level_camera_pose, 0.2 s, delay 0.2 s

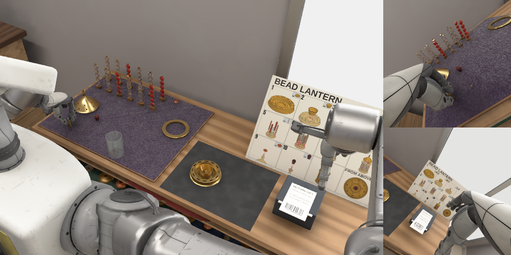R 317 617 568, 0 100 0, 50 1 86, 104, tips 9 -10 133, 25 112 135, 6 113 135, -11 113 131. L -447 899 1044, 4 100 7, -50 8 -86, 7, tips 16 -38 134, 26 -60 136, 7 -61 136, -11 -43 71. Base. Camera 939, 1 67 75, 100 -2 0
R579654392500600500550501586104t500500500i500500500m500500500r500500500 L388725511504600507450508414007t500500500i500500500m500500500r500500500 B500500500

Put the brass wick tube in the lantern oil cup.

L388725511505600507450508414000t501491497i499505498m500505498r500500498
